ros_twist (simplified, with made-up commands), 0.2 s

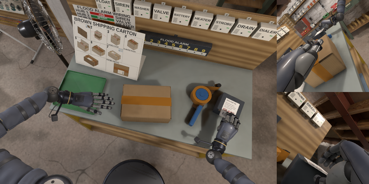R 608 -318 79, 85 -16 -50, 49 -9 87, 28, tips 15 26 124, 21 68 125, 4 68 125, -12 69 122, -28 71 109. L 409 327 134, 11 -36 -93, -27 89 -38, 30, tips 55 -104 75, 27 -144 97, 4 -153 101, -18 -145 97, -39 -121 88. Base. Camera 242 35 992, 35 13 -93, 34 -94 -1

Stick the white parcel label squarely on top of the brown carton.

right_twist: {linear: {x: 0.000, y: 0.000, z: 0.000}, angular: {x: 0.00, y: 0.00, z: 0.00}}
right_gripper: {position: 0.020}
right_thumb: {thumb_x: 0.000, thumb_y: 0.021, thumb_z: 0.000}
right_index: {index_x: 0.000, index_y: -0.021, index_z: 0.000}
right_middle: {middle_x: 0.002, middle_y: -0.020, middle_z: 0.000}
right_ring: {ring_x: 0.000, ring_y: -0.025, ring_z: 0.000}
right_little: {little_x: 0.000, little_y: -0.027, little_z: 0.000}
left_twist: {linear: {x: 0.000, y: 0.000, z: 0.000}, angular: {x: 0.00, y: 0.00, z: 0.00}}
left_gripper: {position: 0.030}
left_thumb: {thumb_x: 0.000, thumb_y: 0.000, thumb_z: 0.000}
left_index: {index_x: 0.000, index_y: 0.000, index_z: 0.000}
left_middle: {middle_x: 0.000, middle_y: 0.000, middle_z: 0.000}
left_ring: {ring_x: 0.000, ring_y: 0.000, ring_z: 0.000}
left_little: {little_x: 0.000, little_y: 0.000, little_z: 0.000}
cmd_vel: {linear: {x: 0.000, y: 0.000}, angular: {z: 0.00}}
